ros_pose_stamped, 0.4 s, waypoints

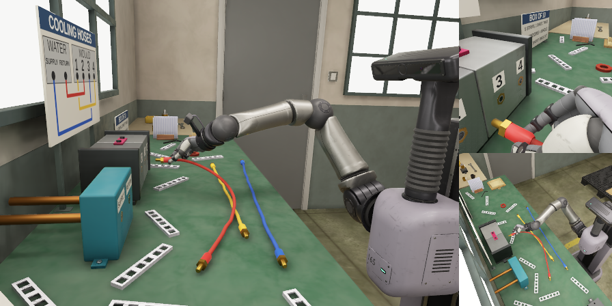R 600 -323 949, 73 3 -68, 6 -100 2, 4, tips 14 26 104, 13 49 106, 6 38 52, -9 37 47. Base. Camera 565 587 1184, -14 -96 -23, -99 14 4
pose: {position: {x: 0.6004, y: -0.3225, z: 0.9494}, orientation: {x: -0.916, y: -0.031, z: -0.400, w: 0.004}}
gripper: {position: 0.0045}
thumb: {thumb_x: 0.0136, thumb_y: 0.0265, thumb_z: 0.1042}
index: {index_x: 0.0131, index_y: 0.0491, index_z: 0.1055}
middle: {middle_x: 0.0058, middle_y: 0.0380, middle_z: 0.0524}
ring: {ring_x: -0.0087, ring_y: 0.0367, ring_z: 0.0467}
base: {forward: 0.0000, left: 0.0000, turn_left: 0.000}

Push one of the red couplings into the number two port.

pose: {position: {x: 0.6279, y: -0.3088, z: 0.9270}, orientation: {x: -0.913, y: -0.092, z: -0.396, w: 0.031}}
gripper: {position: 0.0000}
thumb: {thumb_x: 0.0166, thumb_y: 0.0466, thumb_z: 0.0963}
index: {index_x: 0.0172, index_y: 0.0287, index_z: 0.0956}
middle: {middle_x: 0.0058, middle_y: 0.0381, middle_z: 0.0523}
ring: {ring_x: -0.0087, ring_y: 0.0358, ring_z: 0.0472}
